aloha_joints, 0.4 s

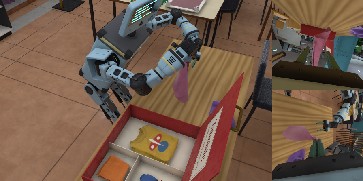R joints 128 26 -63 78 -57 89 -127, 520 -37 1194, -13 68 -72, -12 71 70, 3. L joints 127 63 -116 104 -2 49 77, 484 172 980, 0 -97 -23, 100 0 0, 55. Torso joints 382. Base. Camera 793 -1297 2056, -32 67 -67, 90 44 0
[2.223, 1.107, -2.022, 1.813, -0.035, 0.850, 1.338, 0.50, 2.238, 0.451, -1.093, 1.355, -1.001, 1.552, -2.217, 0.02, 0.382, 0.000, 0.000, 0.000]

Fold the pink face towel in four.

[2.261, 1.059, -2.040, 1.895, -0.025, 0.730, 1.366, 0.41, 2.238, 0.455, -1.105, 1.357, -0.994, 1.543, -2.224, 0.04, 0.384, 0.000, 0.000, 0.000]
